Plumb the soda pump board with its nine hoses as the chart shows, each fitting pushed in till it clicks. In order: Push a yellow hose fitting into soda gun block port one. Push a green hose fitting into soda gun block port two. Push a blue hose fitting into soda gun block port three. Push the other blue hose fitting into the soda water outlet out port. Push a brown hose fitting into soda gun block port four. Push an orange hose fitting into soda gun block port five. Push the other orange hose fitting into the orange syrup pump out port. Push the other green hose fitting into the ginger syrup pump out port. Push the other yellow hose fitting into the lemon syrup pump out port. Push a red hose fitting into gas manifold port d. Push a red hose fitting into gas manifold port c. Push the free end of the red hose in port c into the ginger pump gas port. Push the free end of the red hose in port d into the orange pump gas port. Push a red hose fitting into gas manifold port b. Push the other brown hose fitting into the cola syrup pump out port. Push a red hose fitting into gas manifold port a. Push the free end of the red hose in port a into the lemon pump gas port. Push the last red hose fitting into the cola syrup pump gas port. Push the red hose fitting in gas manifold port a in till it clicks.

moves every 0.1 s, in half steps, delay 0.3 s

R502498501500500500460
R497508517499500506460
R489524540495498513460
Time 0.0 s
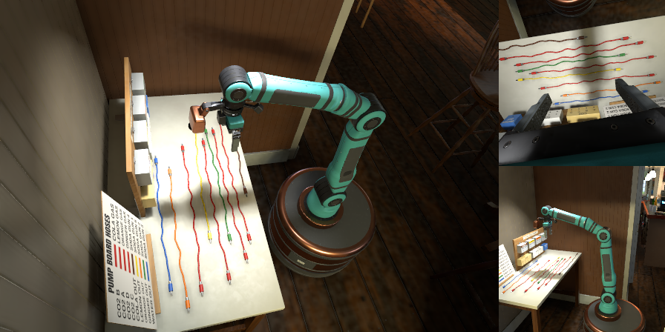C554 R510709432500600500531500405110

R482542570492496523460
R472554592490496531466
R467562605488496534500
R466566611488496539500
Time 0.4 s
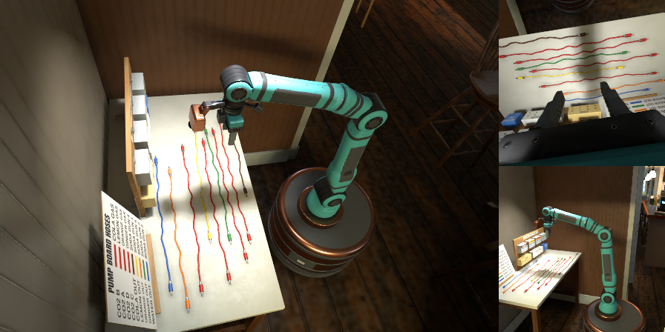C554 R508713437494600498532500405041

R466568611488496539500
R466566611488496539500
R466566611488496539500
R466566611486496538500
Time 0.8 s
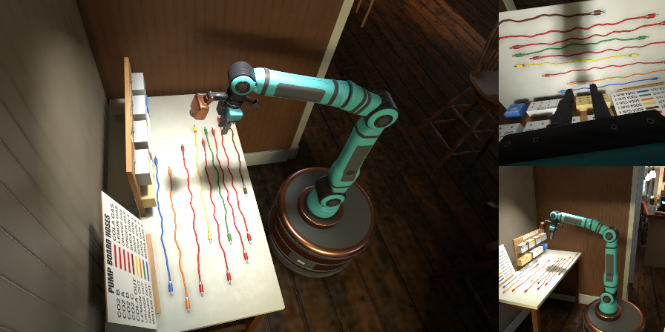C554 R502724455474596490534499406028

R467566612486496538500
R467564612486496538500
R469558606488498534500
R474552593490498531500
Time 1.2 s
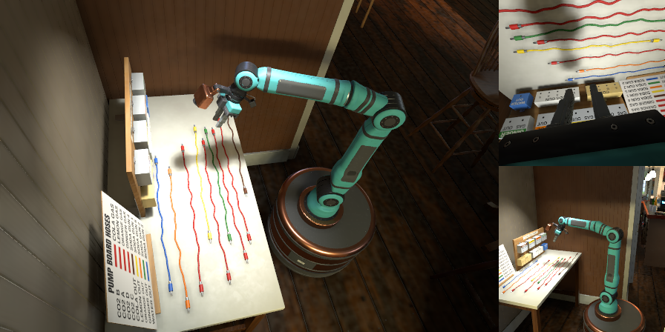C554 R495737476452586480538499407028

R481538567494498524500
R492520539497500514500
hold
hold
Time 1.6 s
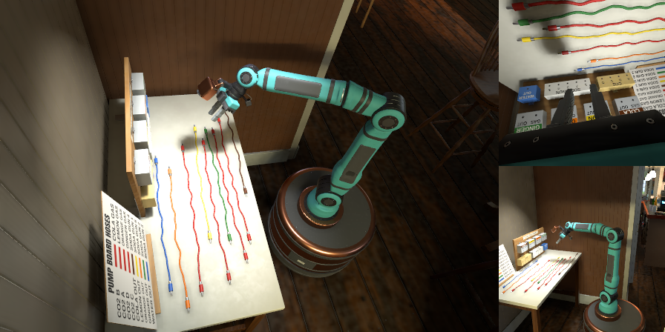C554 R491746491439575474539500408028

hold
hold
hold
hold
R504496497
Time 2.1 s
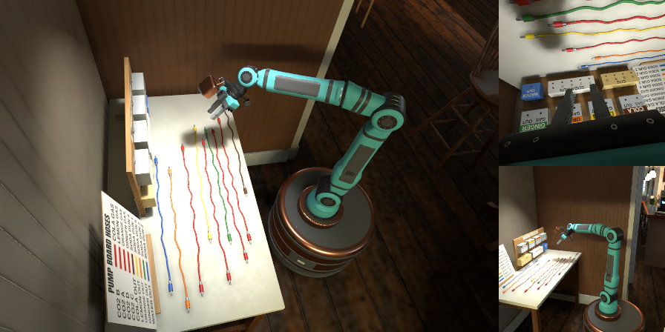C554 R491746492438574474539500408028

R505494496
hold
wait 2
R502500501500502500500
R495510509501516498500
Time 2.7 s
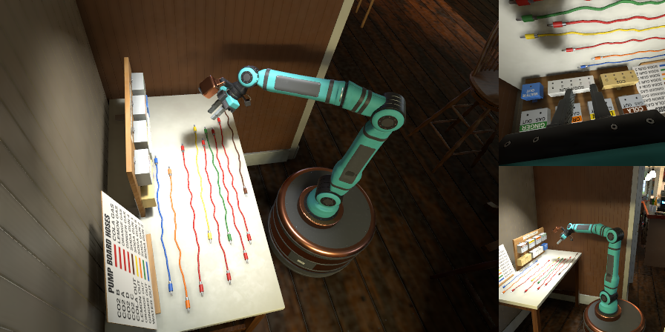C554 R491746492438574474539500408028

R486522517502530497500
R480532523500542496500
R479534525500546496500
R481534526500548496500
R481534526503550495500
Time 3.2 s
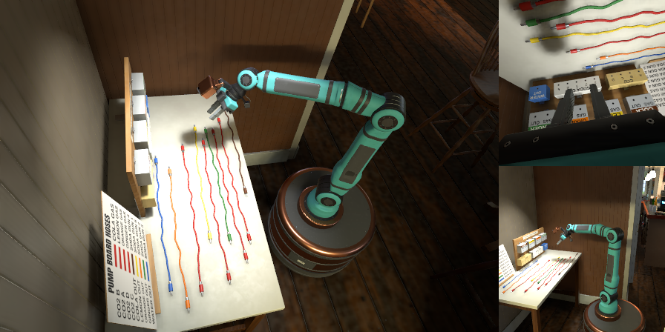C554 R489749494437575483526500403028

R481536526503550495500
R480536528501550494500
R483536527500548496500
R483534527500548496500
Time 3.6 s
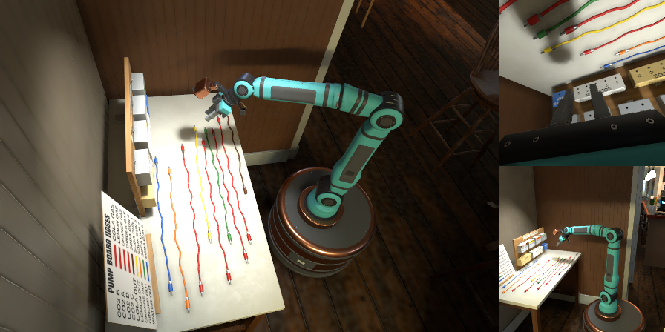C554 R485757500437578504493500400028

R484534525500548496500
R484534525498548495500
R484534525498550495500
R485534526498550495500
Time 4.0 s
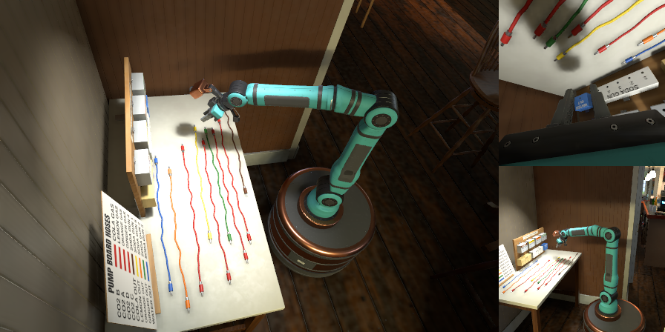C554 R482762504442580518469500405028

R485536524498550495500
R486536524497548496500
R485536524497548496500
R486536522497548496500
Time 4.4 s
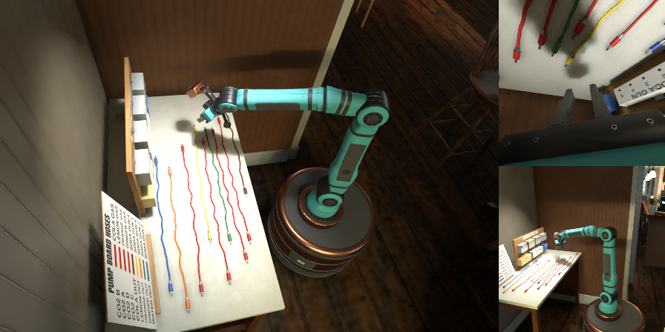C554 R479769508453582533443500418028

R486534522497548496500
R487534520497548496500
R488534521496548495500
R488536521495550497500
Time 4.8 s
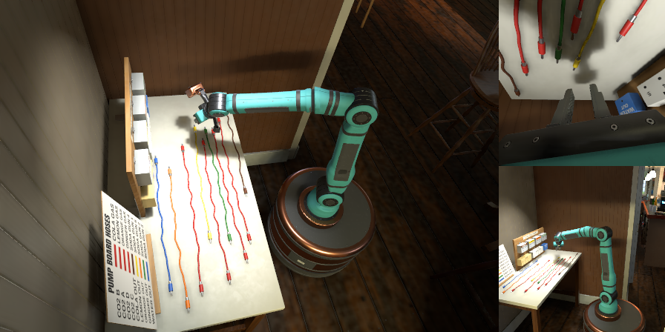C554 R476775512465584543422500437028

R488536521495550497500
R488536518497548498500
R488538518497540498500
R489536517498532499500
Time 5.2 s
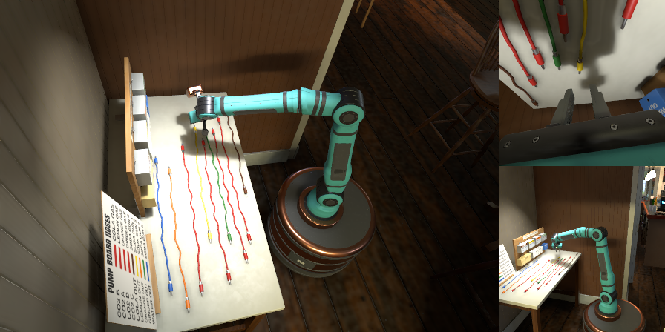C554 R474782516480586548407499463028

R491524511498520499500
hold
hold
hold
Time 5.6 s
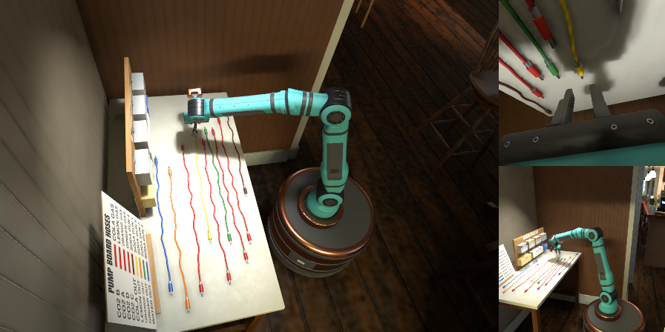C554 R471789519491587549401500483028

R504508497512498502500
R503518499525498505500
R505526498534496505500
R503526499536496506500
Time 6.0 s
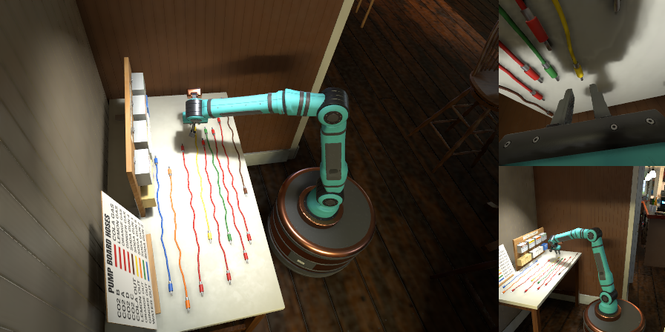C554 R471789519491586550401500484028

R503528499537496507500
R501526503537498507500
R501526503537496507500
R501526503535496508500
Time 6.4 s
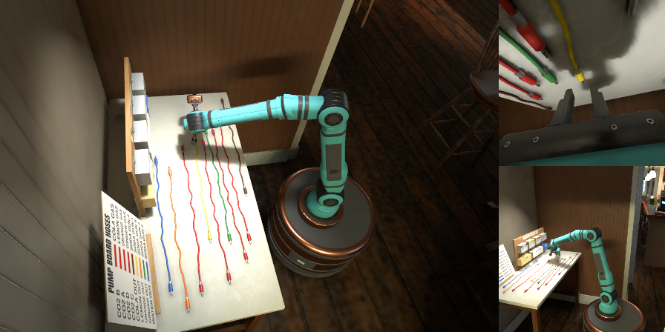C554 R471794519488574566402500482028

R501526503524498506500
R502522501
R502514501504500500500
R503506499
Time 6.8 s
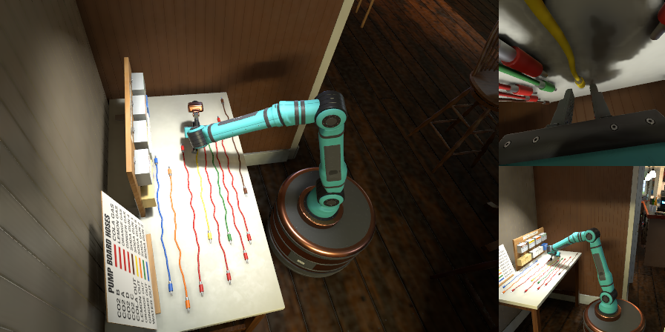C554 R471799520484559579402500480028

hold
R503500499
R503498499500500500472
hold
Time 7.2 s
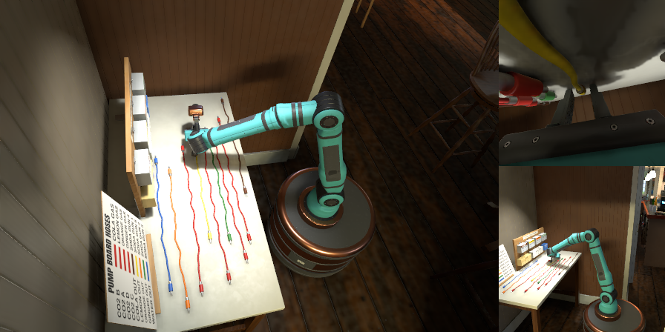C554 R471801520484557581402500480028

hold
hold
R502486497
R503468495500498500500
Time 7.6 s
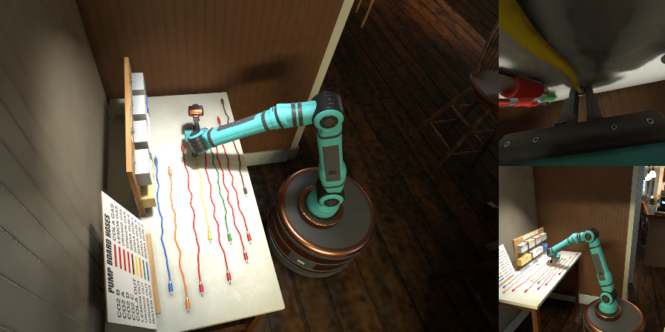C554 R471802520484557581402501480013

R501452487500488500500
R501446473499474502500
R500450459501460503500
R502458446501454503500
R503464440500452500500
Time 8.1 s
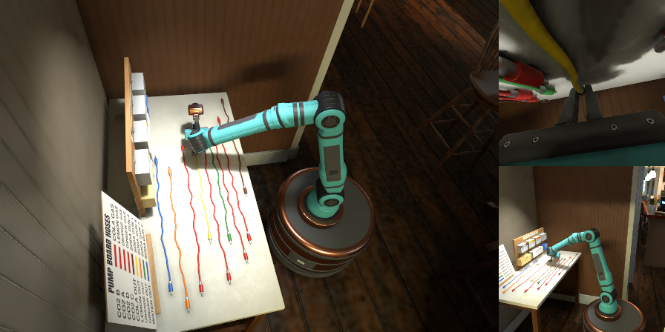C554 R471796518479557579403501474012

R502470435500452500500
R503474433500450500500
R502478430499450502500
R502478430497450501500
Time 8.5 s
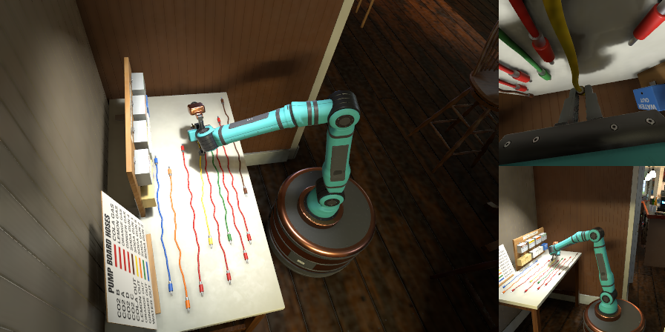C554 R471790510461557573412501452012

R499480428497452501500
R491482429497452501500
R487484429500452500500
R480486429500450500500
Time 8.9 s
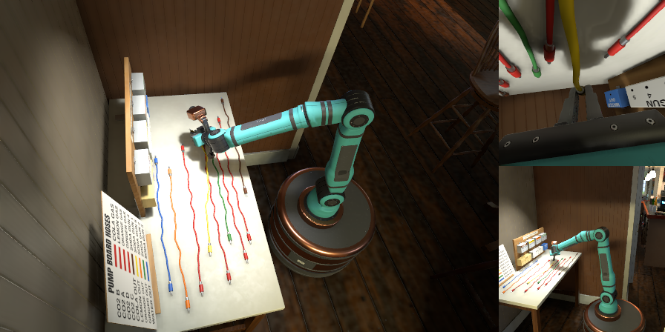C554 R471786499442557558429501429013

R472488432499450502500
R464490437499450502500
R458494440497452501500
R457496449498456499500
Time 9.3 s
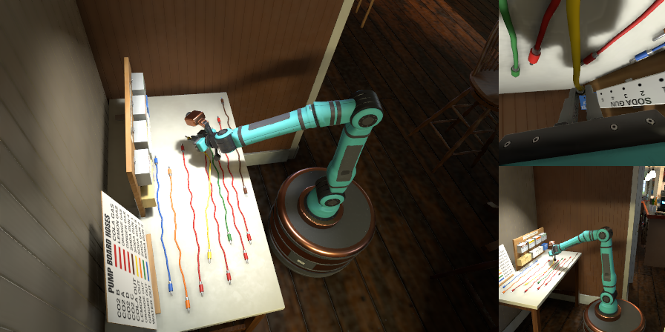C554 R468784487428557540452501412013

R462496461498464499500
R468498471499470502500
R474498477499474502500
R476498477499478502500
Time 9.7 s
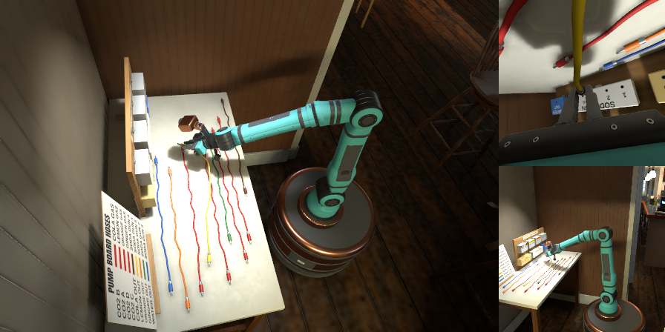C554 R461784477421558519477501403013

R478496481499480502500
R480498482500482500500
R483498486500482500500
R484498484500482500500
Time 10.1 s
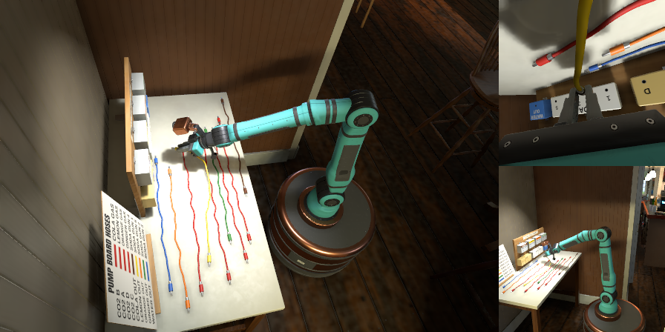C554 R456784473418557507492500400013

R484498484500482500500
R480498482500482500500
R474498481500478500500
R470498479499474502500
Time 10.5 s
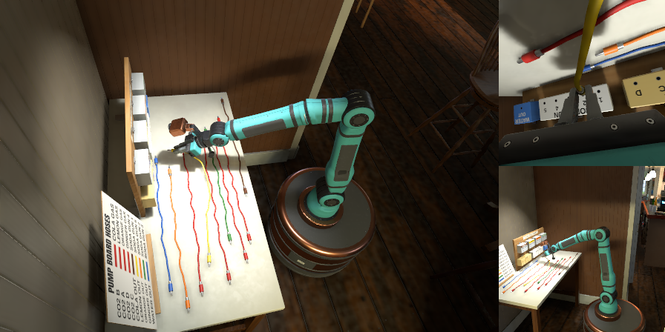C554 R453784470418557498502500400013

R466496479499472502500
R462496481499478502500
R463496484
R474496490
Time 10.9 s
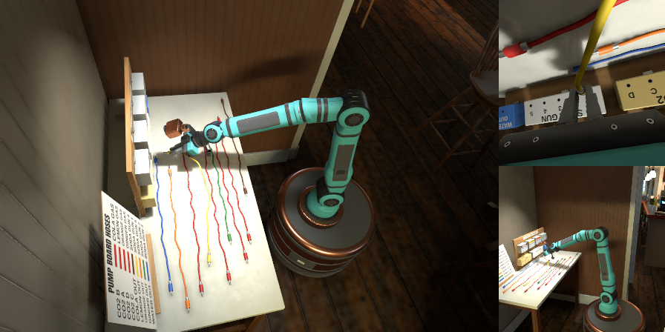C554 R448785467419558488515500401013

hold
hold
hold
hold
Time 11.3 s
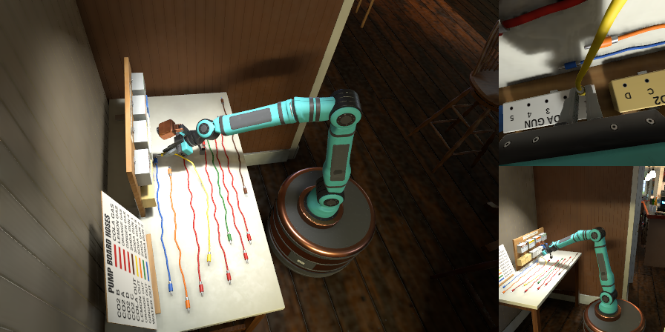C554 R442785465420557482522500402013

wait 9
R492496498501498503500
R484496496500498504500
R476496494499498506500
R476496494
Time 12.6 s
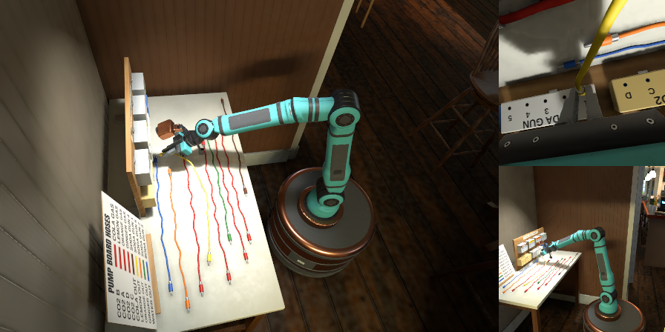C554 R442784465420557482522500403013

R477498492
R477498492
R475496491
R471496491
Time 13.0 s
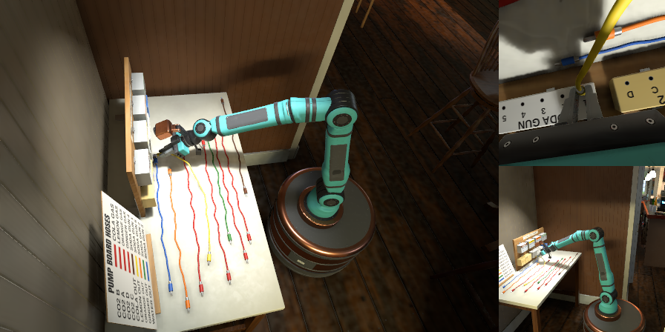C554 R438784464419555481523500403013

R479494493
R481494494502500501500
hold
R490496494
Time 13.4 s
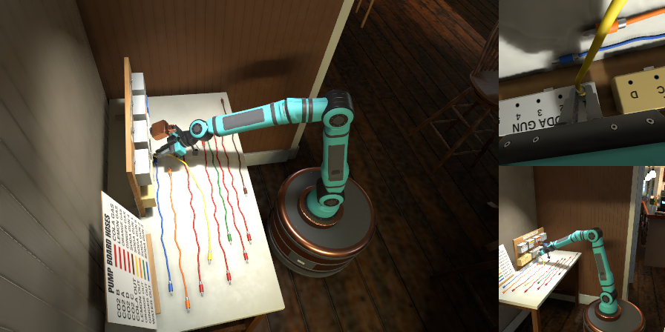C554 R435784464419556481523500403013

R490496494498500503500
hold
hold
hold
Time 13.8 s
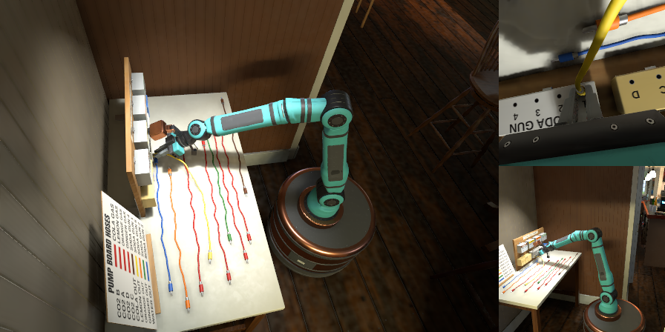C554 R434784464420557481523501403013

hold
R496496495
R501496498500500504514
R504496497
R507494499501500503507
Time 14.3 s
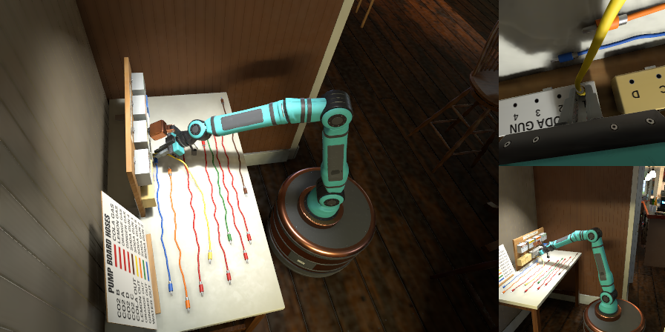C554 R434784464419556481523500403013

R526480503499500502500
R542468507
R549462511499508497500
R547462515501516494500
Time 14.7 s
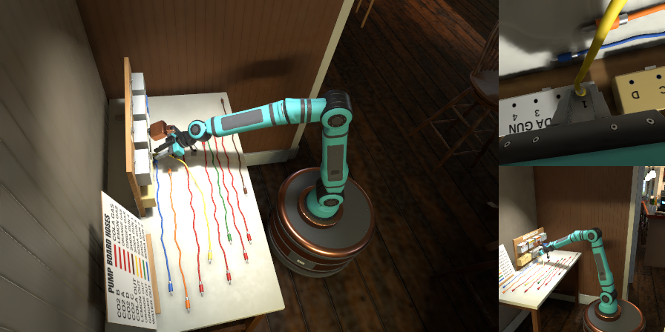C554 R435784463419555481523501403028

R541468513502522492500
R536470513501524494500
R533474511501524494500
R529476514501524494500
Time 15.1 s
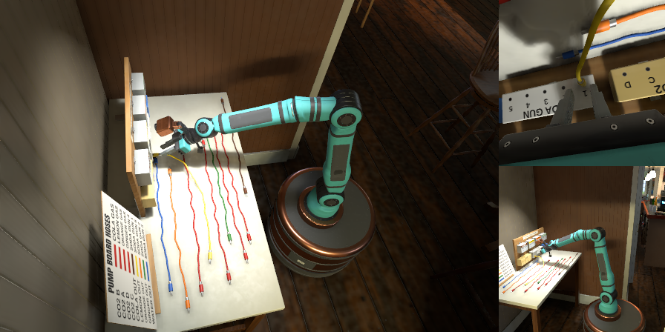C554 R443777466419558488514500401028

R529476514501524494500
R535480524500530491500
R542480535500536491500
R551484549500544488500
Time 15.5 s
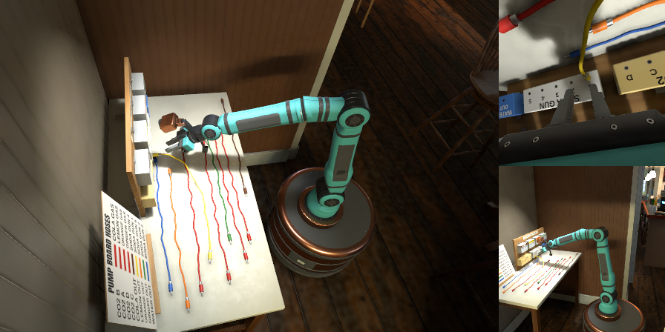C554 R448774468421561500501500400028

R550492558500546488500
R549500564498548487500
R546504565496548486500
R546510565496548486500
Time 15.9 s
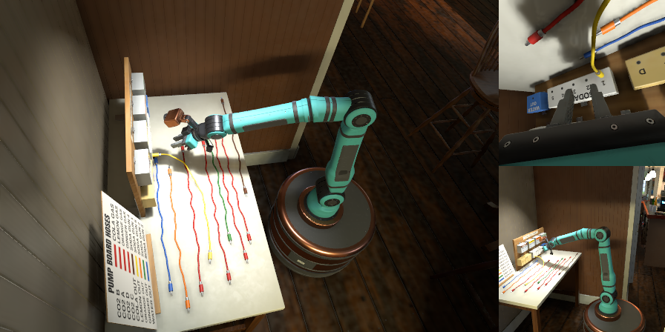C554 R455772475426565515480500402028

R546512565495546488500
R545516564493546487500
R545516564493548487500
R545518564493548487500
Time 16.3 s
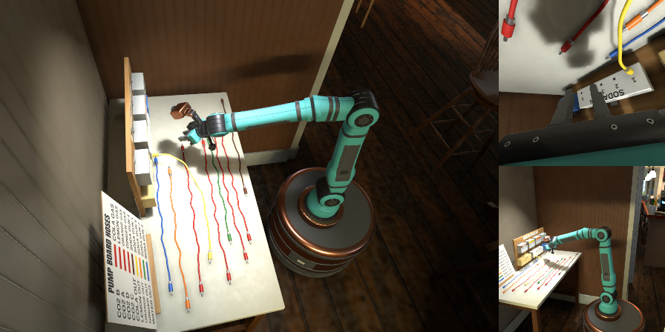C554 R462774486437571532454500411028

R545518564492548489500
R546516562490546490500
R545516559490546490500
R545518559490546490500
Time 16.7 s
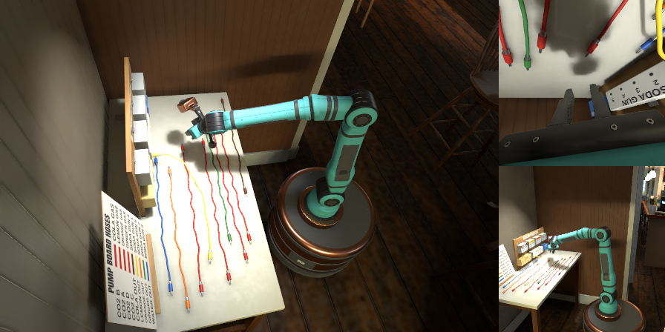C554 R470777497453576544432500427028

R544522557489546491500
R542526556489548491500
R543530554486548492500
R538534546488542493500
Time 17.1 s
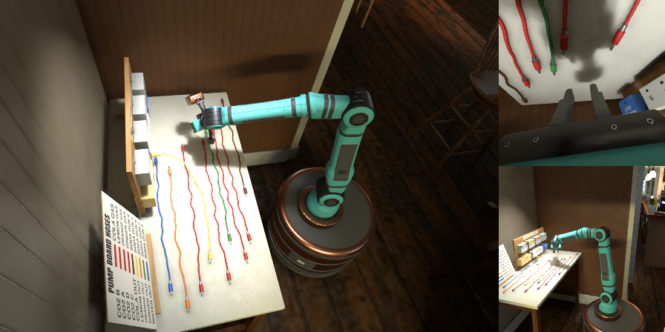C554 R477780507469581550415499448028

R532538541491534495500
R522532526495522497500
R513518514
hold
